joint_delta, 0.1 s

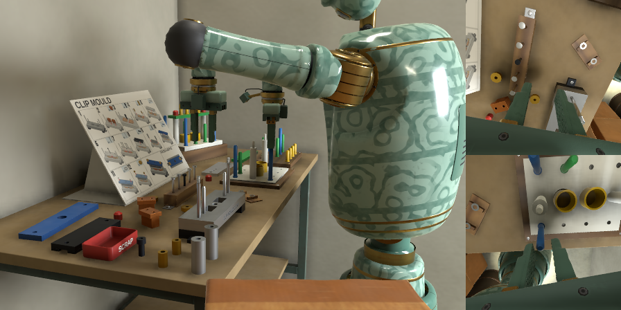R joints 99 28 -89 125 125 -111 113, 368 -73 947, 0 0 -100, 34 -94 0, 24. L joints 116 39 -101 111 132 -102 21, 461 157 991, 1 0 -100, -99 -17 -1, 34. Torso joints 277. Base. Camera -177 1209 1198, 45 -87 -20, -88 -47 1

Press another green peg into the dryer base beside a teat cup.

R526562519498549479449500 L500498500499500500500500 B500500500
